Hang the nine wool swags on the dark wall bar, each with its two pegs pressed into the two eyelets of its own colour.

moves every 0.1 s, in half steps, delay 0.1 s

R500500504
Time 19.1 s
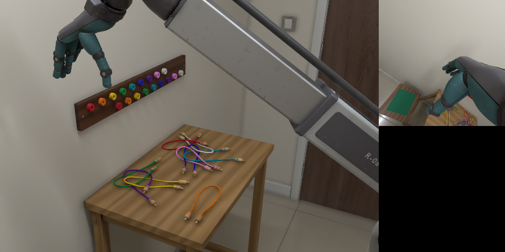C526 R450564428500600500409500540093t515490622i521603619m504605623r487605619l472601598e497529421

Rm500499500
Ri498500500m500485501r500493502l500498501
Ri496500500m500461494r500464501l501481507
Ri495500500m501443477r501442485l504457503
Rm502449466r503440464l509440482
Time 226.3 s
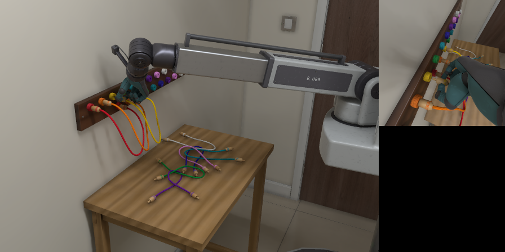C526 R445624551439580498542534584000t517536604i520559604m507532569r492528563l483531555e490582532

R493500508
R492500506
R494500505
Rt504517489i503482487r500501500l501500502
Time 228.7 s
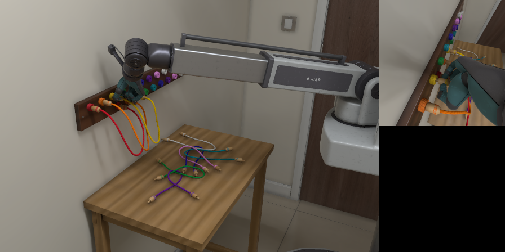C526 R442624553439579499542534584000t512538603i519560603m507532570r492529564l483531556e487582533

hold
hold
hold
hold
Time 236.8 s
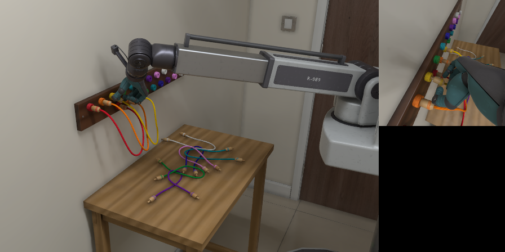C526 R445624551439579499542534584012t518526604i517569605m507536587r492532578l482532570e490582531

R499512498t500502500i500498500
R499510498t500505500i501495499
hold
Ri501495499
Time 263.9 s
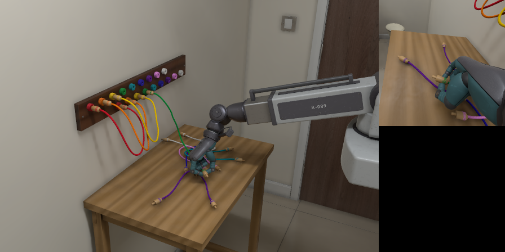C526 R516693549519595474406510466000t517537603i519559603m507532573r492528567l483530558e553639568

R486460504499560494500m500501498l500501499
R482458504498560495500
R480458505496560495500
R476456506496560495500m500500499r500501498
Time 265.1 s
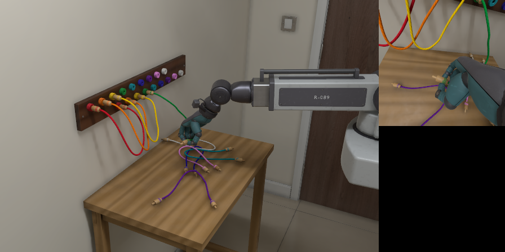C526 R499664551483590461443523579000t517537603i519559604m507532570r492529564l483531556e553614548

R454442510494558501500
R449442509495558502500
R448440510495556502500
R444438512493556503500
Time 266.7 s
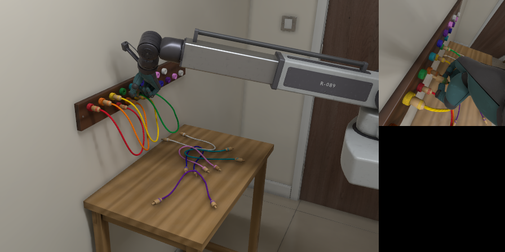C526 R455625562448585491542534584000t517537603i519559604m507532570r492529564l483531556e496579541

hold
hold
hold
hold
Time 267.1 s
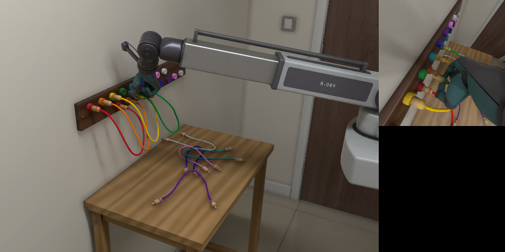C526 R455625562448585491542534584000t517537603i519559604m507532570r492529564l483531556e497580541

hold
hold
hold
hold
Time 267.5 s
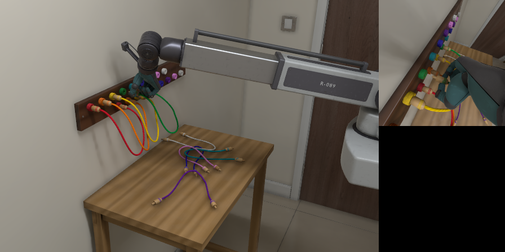C526 R455625562448585491542534584000t517537603i519559604m507532570r492529564l483531556e497580541

hold
R493500503490502502500
R487500501481506506500
R484498503477506508500
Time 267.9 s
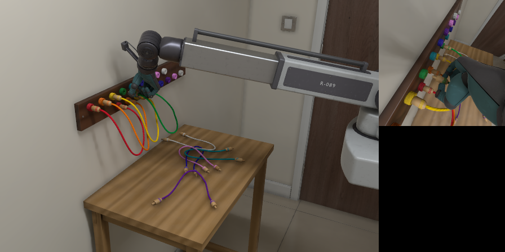C526 R454625562447584488543538582000t517537603i519559604m507532570r492529564l483531556e496579542

R486500502478506510500
R486500504
R490500507
R490500507498500501500
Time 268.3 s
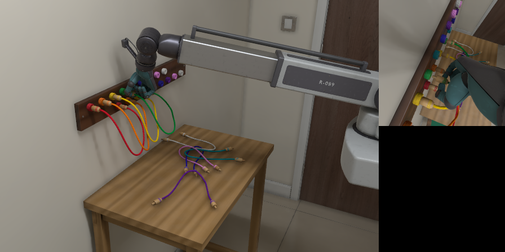C526 R450625562442579481543550575000t517537603i519559604m507532570r492529564l483531556e495578547

R492500506
R494498505
R494498505
hold
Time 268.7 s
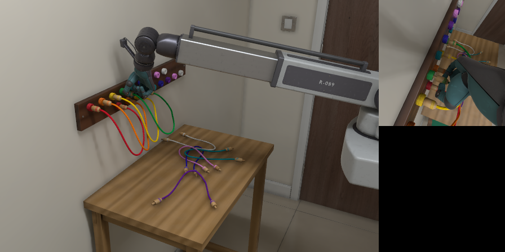C526 R449625562442579480543550575000t517538603i519559604m507532570r492529564l483531556e494578548

hold
hold
R494502507502498499500t506528477i508472473l501500501
R491504509i508472472
R491500509
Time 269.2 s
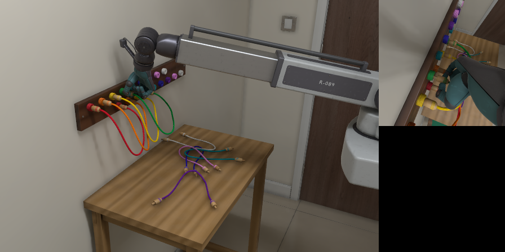C526 R449625563442579480543550575000t516538602i519560604m507532570r492529564l483531556e493578548

R492494506t506526479
R493490508t506524479i506477476
R489494509
hold
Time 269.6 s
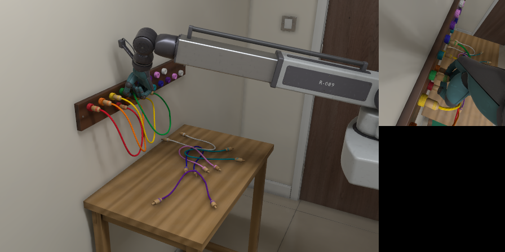C526 R448625563443579480543550575000t516546601i520553602m507531567r492529564l483531556e492578548

Rt507523477i507476474
Ri507476473
hold
hold
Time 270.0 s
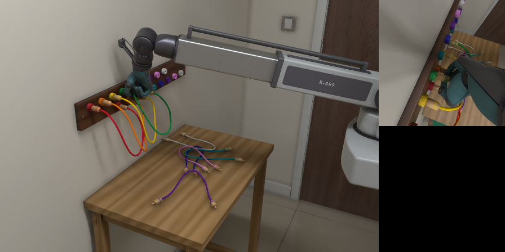C526 R448625563442579480543550575000t515546601i520553602m507531567r492529564l483531556e492578548

hold
hold
hold
hold
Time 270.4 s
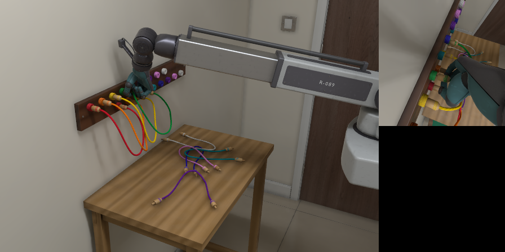C526 R448625563442579480543550575000t515546601i520553602m507531567r492529564l483531556e492578548

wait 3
R494496507i507476474m500501502
Rt506515488i505482484m500501505r499500502l500500502
Rt503497498i500499497m500503513r499501506l500500508
Rt502485501i498514503m500502515r499502512l500501511
Rt501482503i498516503m499505518l500500507
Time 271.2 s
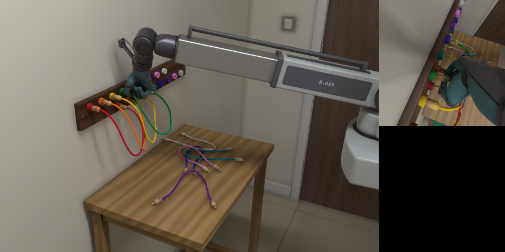C526 R448625563442579480543550575000t515545601i520554603m507531568r492529567l483531559e492578548

Rt501483504i498514502m499505515r500501507
R494502505t500491502i499507501m499505511r500501503l499500502
Rt501497500i500501500m500504509l499501505
R494502505t500500499m500503507
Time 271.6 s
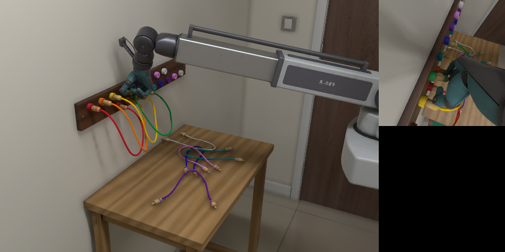C526 R448625563442579481543550575013t517526605i517571606m506536584r492531578l483531566e492578548

R502496505m500502506l500501503
R511490506
R511492506499498498500
Rm500500501
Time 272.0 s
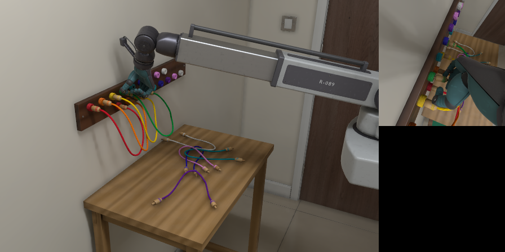C526 R449624564442579481543550575013t517526604i518570606m506538591r492532578l482532570e494577548

Rm500499497
Ri500499500m500498496
hold
Rm500499498
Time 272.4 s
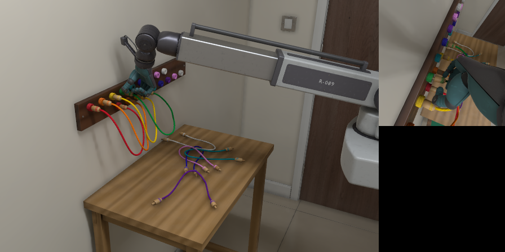C526 R450623564443580480543550576012t517526604i518569606m506537589r492532578l482532570e494577549

R501498502
hold
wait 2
R505506502
R507510501t500501500i500498499
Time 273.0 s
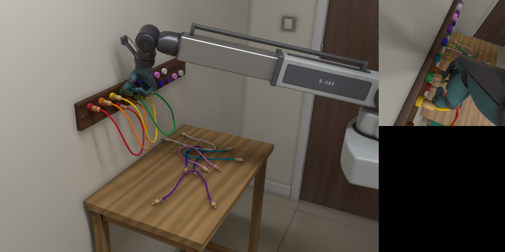C526 R450623563443580480543550576012t517526604i518569606m506537587r492532578l482532570e494576548

R505508502t500505500i500495499
hold
Ri501495499
Ri501495499
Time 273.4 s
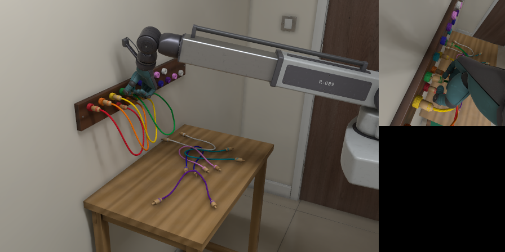C526 R451625563443580480543550576006t517530604i518565605m506537587r492532578l482532570e495578548

Rt501502500
Rt501502500i500500501
Rt500503500
Rt500504500
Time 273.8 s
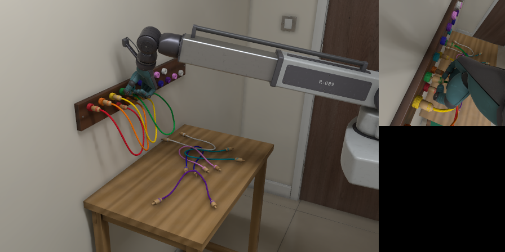C526 R451625563443580480543550576001t518533604i519563605m506537587r492532578l482532570e495578548

R501500502t500504500i500501500
hold
Rt500499500i500498499m500500499
Rt500501498i500495497m500499497r500499497l501500499
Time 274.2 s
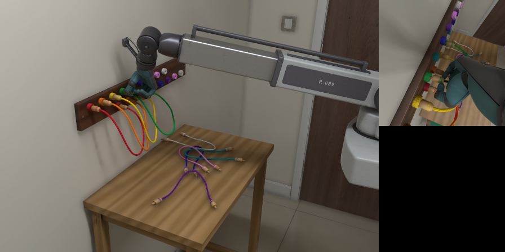C526 R451625563443580480543550576000t518536604i519564605m506537587r492532578l482532570e495578548

Rm500498496r500499496l501499496
Ri501496498m500498496r500499496l502499496
Rt500502499m500498496r500499496l501499496
Rt500503499m500498496r500499496l501499496
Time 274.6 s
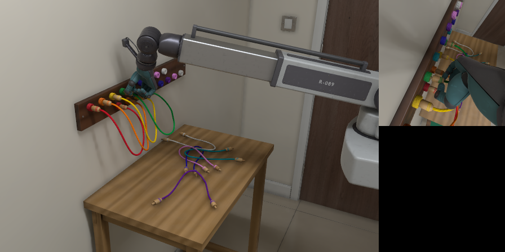C526 R451625563443580480543550576000t518535603i519561604m506534582r492531575l483531566e495578548

Ri500497499m500499496r500499496l501499496
Ri500496499m500499496r500499496l501500497
Rt501504499i501495498m500499496r500499496l501500497
R495498502t501507497i501492496m500499496r500499496
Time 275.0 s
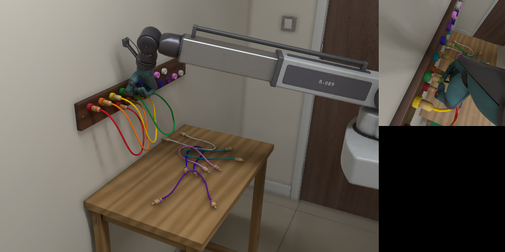C526 R451625563443580480543550576000t517536603i519560604m507533578r492529571l483530562e495578548

R491496504t501508497m500499496r500499496l501500498
R489494505t502508496i502491495m500499496r500499496l500500498
R487494506t502510495i502489494m500500497r500500496
R485498507t503511494i503488493m500500497l500501499
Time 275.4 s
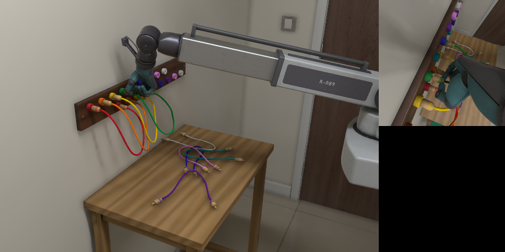C526 R451624563443580480543550576000t517537603i519560604m507532573r492528566l483530558e494577548

R485502507t503513492i503487492r500500497
Rt503514491i502486491m500500498r500500497
Ri501485490l501500500
hold
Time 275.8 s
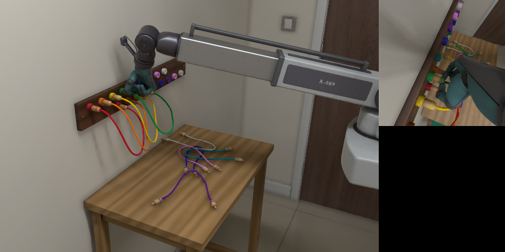C526 R450624563443580480543550576000t516537603i519560604m507532570r492528564l483531557e493577548

hold
R494500505
R495500504
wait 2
Rt502511493i502489493
R493500508t501504498i501496498r500500499
Rt500499500i500501500r500500501
R498498505499498498500r499500500
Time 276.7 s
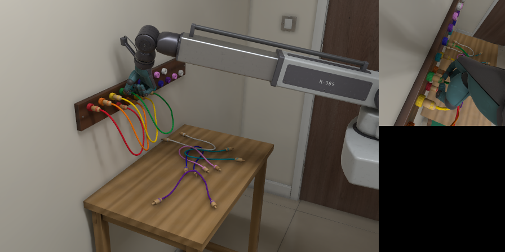C526 R450624563443580480543550576000t516537603i519560604m507532570r492528564l483531557e494577548

R520492504t501498500r500500499
R545488504500494496500i500499500r500500499
R575500515500488491500t501497500i500502500
R591518527500482485500t501493501i499506501m500500503r499501505l500499504
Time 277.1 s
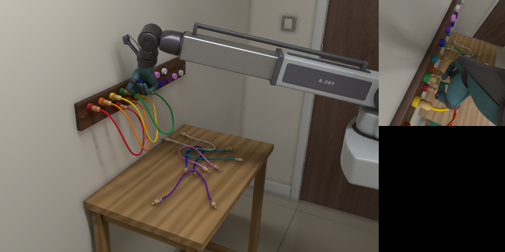C526 R454622564444580479542549576000t516535603i519561604m507532570r493528564l483531557e498575549

R599536539500476480500t501492501i499507501m500502511r499501506l499500509
R598548544501472478500m500502509l499500506
R596556547503470477500t500497500m500502507r499502507l500501504
R591560547504468474500m500501503r500502507l501501502
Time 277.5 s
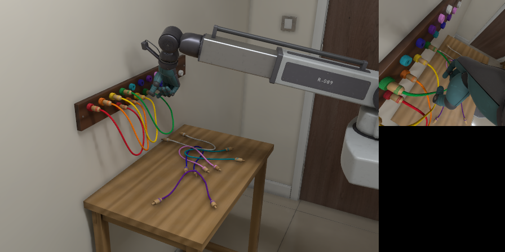C526 R474629570458586472534544583008t517527604i518568605m507533578r492529571l482530563e513580556

R587560549506468473500t500499500i500501500m500501503l501501502
R585562548507466473500m500501503r500501503l500501506
R583562548510466474500m500501503
R580564547512466473500m500501503
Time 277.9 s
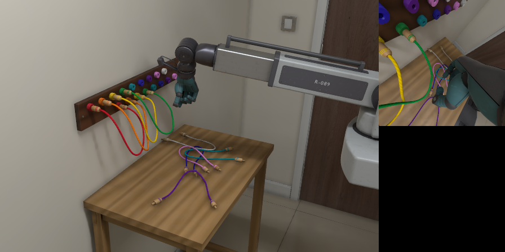C526 R494642579482593468521535591011t517526604i518569605m507535582r492531577l483531566e525590564

R578566546512466473500m499501503l500501502
R578568546513464475500m499501503
R578568546514464476500
R578570546516466477500m500501501
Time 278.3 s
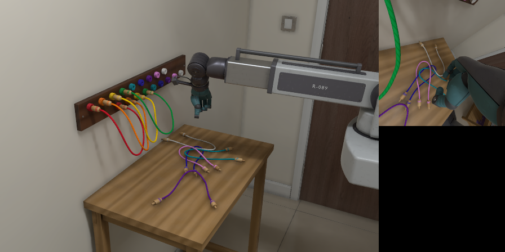C526 R511656589507596475502525597012t517526604i518570605m506536586r491532578l482532570e535602569

R576572547517468479500
R574574548517468479500
R573574546516470482500
R570574543515472485500
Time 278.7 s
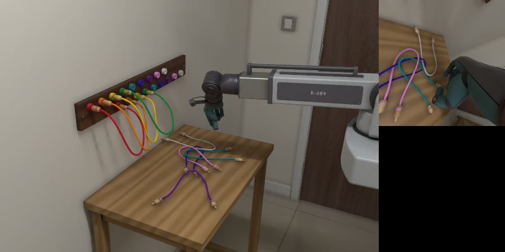C526 R530674601528596492479515597012t517526604i518570605m506536587r491532578l482532570e551621571

R561572538514478487500
R551566532511482491500
R537560525508486494500
R528550518505492496500
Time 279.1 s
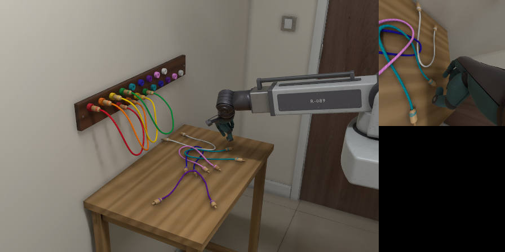C526 R542687608536593504466509594012t517526604i518570605m506536587r491532578l482532570e559631572

R513530510
hold
hold
R498500501
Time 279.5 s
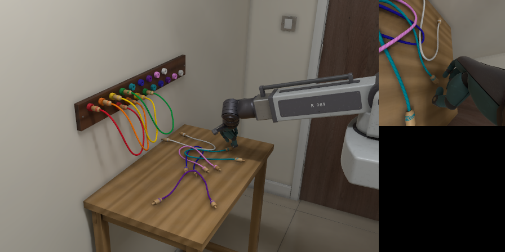C526 R546693610538592507463508593012t517526604i518570605m506536587r491532578l482532570e563637573

R499500503500498500500
hold
R497504503505500491500t500501500
R493510508510498478500t500504499i500496499m500500499r500499498l500500499
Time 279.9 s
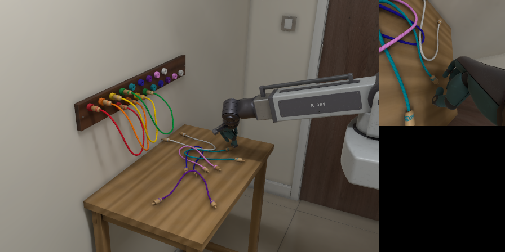C526 R546693611538592508462507592012t517526604i518570605m506536587r491532578l482532570e563637573

R491516510514498467500t501501500i500499500m500500501r500500499l500500501
R493518510516498462500t500502500i500498500m500499500l500500501
R494520505516496462500t501507498i501493497m500499497r500499497l501500498
R494522505516496462500t500500499i500499500m500501500r500499500l501500500
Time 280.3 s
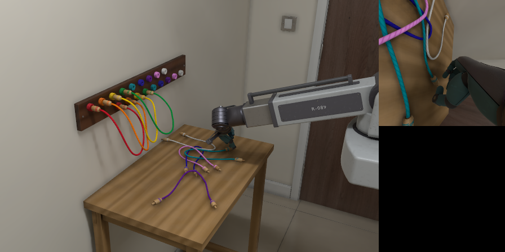C526 R545696613558579518462507592008t517528604i518568605m506536587r491532578l482532570e553643572

R495524504511498471500t500498501m500501501l500500501
R497524503506498484500r500500501
R501518502t500501501i500496500
R501512502t500504500
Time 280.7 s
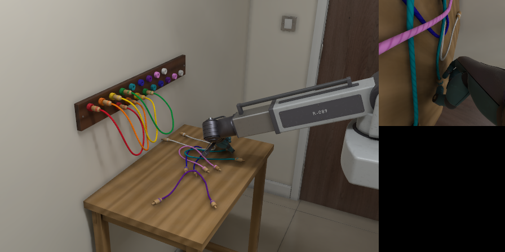C526 R545700613570567524462506592008t518528604i518567605m506536587r492531578l482532570e545653570

R498506501t500505500
R498504501t500504500i501496499
Ri501496499
Rt500501500i501496499
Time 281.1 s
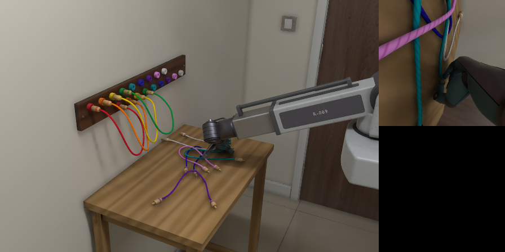C526 R545701613570567524462506592001t518533604i519562604m506536587r492531578l482532570e545654569

Rt500500498i500498499r500500499
Rt501506496i501493496m500498496r500499497l501500497
Rt501512493i502488493r500499496l502499496
Rt501512494m500498496r500499496
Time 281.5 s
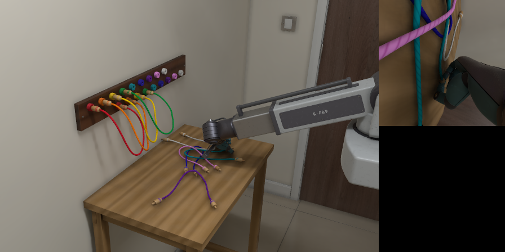C526 R545702613570567524462506592000t518534603i519559603m506535584r492530576l482532568e545655569

Rt501510496i502491496m500498496r500499496l502500496
Rt501506497i501495498m500498496r500499496l502500496
R499502503m500499496r500499496l501499496
R498500510t501507496i501493497m500499496r500499496l501499496
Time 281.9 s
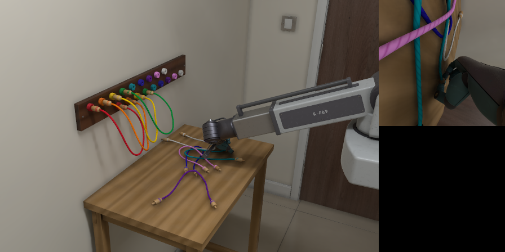C526 R545702613570567524462506592000t518535604i519560604m506533579r492529572l484531563e545654569

R496496515t500506497i501494497
R495494513t500502499i500498499m500500501r500500501l500501501
Rt500499500i500500499
R499498503r500501502
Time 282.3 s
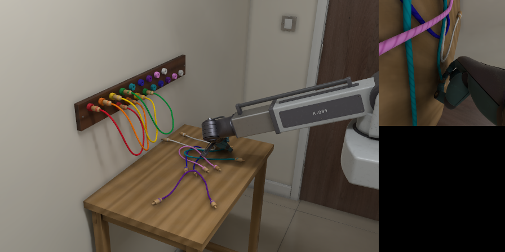C526 R544701615570567524462506592000t518535604i518561604m506533578r492529571l484531561e545654571

R500494500t500498500i500500499m500500501l500500501
R504482498496502506500i500501500l500500501
R505470496492502517500t500497499i500503500
R506472495486502533500t499493500i499507501m500501503r500500502l500500503
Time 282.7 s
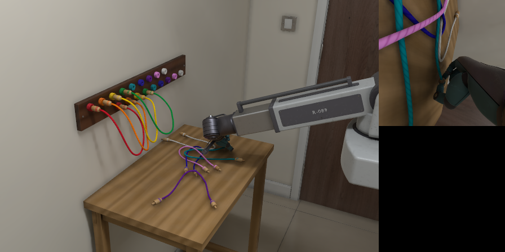C526 R544698615568570523462507592000t518532604i519562604m507533579r492530573l483531563e545652571

R506482495480504548500t499493500i499507502r500501503l499501504
R509484491478506549500t499496500i499505501m500501503l499501504
R510482489483504540500t500499500m500501503r499501502l499501504
R507488492491502524500m500501503r499501502l500501504
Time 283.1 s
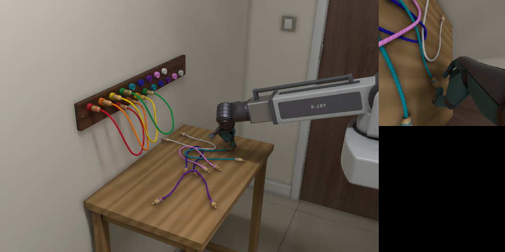C526 R545694612544589510463508592011t517526604i518569605m507534582r492530575l482532567e558640573

Rm500501503
Rm500501502r500500501
R498502501500500500500m500501502
R499502503501502497500t500502500i500498500m500502501l500500501
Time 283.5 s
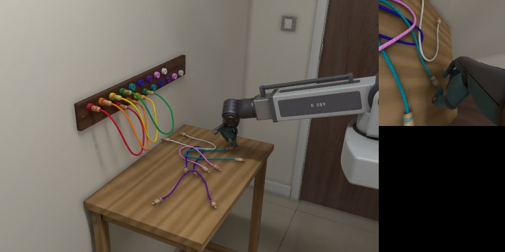C526 R546694611537593508463507592012t517526604i517570605m507535586r491531578l482532569e563637574

R499506507505508482500t500502499
R496514511509512465500t500507498i501494498m500500498r500499497l501500499
R493520510511516456500t500500499i500499500m500500501r500500499l500500501
R495522509512518453500t500505499i501494498m500499499r500500498l501500499
